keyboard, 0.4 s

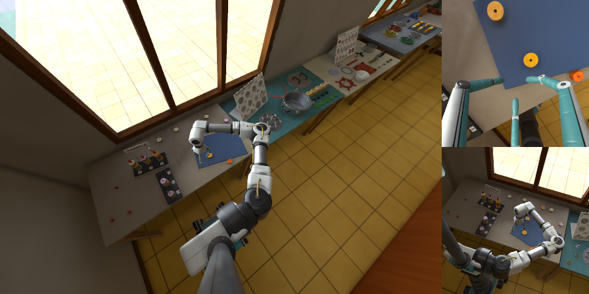R -139 996 447, 0 100 -1, 88 0 -48, 58, tips 0 -35 199, 31 17 199, -30 18 199. Base. Camera 1093, 0 88 48, 100 0 0

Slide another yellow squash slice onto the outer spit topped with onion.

> d36 f23 w43 x1
